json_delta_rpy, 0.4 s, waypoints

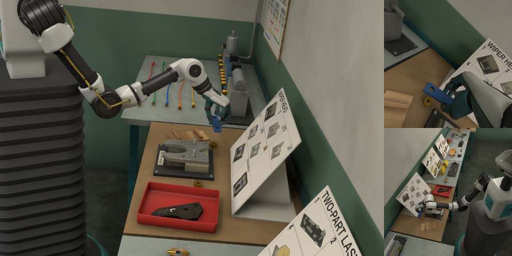R 580 -280 114, 2 -1 -100, 93 -38 2, 20, tips 14 28 124, 23 63 125, 5 63 125, -10 42 56, -22 42 51. Base. Camera -197 -1526 764, 43 80 -42, 89 -44 9

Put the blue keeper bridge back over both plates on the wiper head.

{"arm": {"position": {"x": -79.6, "y": -47.9, "z": -0.1}, "rotation": {"roll": -0.1, "pitch": 0.3, "yaw": -0.4}, "grip": 0.06, "thumb": {"thumb_x": 4.3, "thumb_y": 34.3, "thumb_z": -14.8}, "index": {"index_x": -1.7, "index_y": -18.0, "index_z": -6.8}, "middle": {"middle_x": -0.2, "middle_y": -14.9, "middle_z": -6.9}, "ring": {"ring_x": -0.1, "ring_y": 0.4, "ring_z": 0.1}, "little": {"little_x": 0.8, "little_y": -0.9, "little_z": 0.6}}, "base": {"forward": -0.2, "left": 0.1, "turn_left": 0.1}}
